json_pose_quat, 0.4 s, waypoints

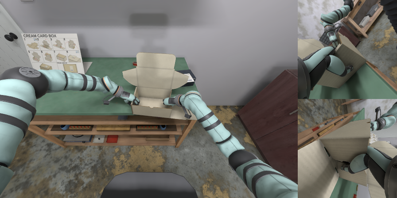R 550 -110 853, 57 -8 -82, 14 99 0, 0, tips 11 30 105, 18 42 104, 4 40 104. L 527 98 857, 5 -21 -98, 12 97 -20, 6, tips 13 -32 102, 18 -50 103, 4 -50 103. Base. Head 1 44. Camera 127 2 1390, 65 1 -76, 1 -100 0
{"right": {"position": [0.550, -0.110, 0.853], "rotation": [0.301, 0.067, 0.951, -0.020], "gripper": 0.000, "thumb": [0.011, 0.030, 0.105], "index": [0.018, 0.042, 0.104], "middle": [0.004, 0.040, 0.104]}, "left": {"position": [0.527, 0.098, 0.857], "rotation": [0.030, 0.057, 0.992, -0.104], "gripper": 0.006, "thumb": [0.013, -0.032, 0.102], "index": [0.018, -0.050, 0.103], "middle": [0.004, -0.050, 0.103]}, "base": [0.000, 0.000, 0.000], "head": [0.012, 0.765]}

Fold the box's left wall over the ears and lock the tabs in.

{"right": {"position": [0.550, -0.110, 0.852], "rotation": [0.302, 0.067, 0.951, -0.019], "thumb": [0.012, 0.046, 0.099], "index": [0.017, 0.035, 0.101], "middle": [0.004, 0.031, 0.098]}, "left": {"position": [0.527, 0.096, 0.855], "rotation": [0.029, 0.057, 0.992, -0.105], "gripper": 0.000, "thumb": [0.015, -0.053, 0.093], "index": [0.017, -0.041, 0.100], "middle": [0.004, -0.040, 0.099]}}
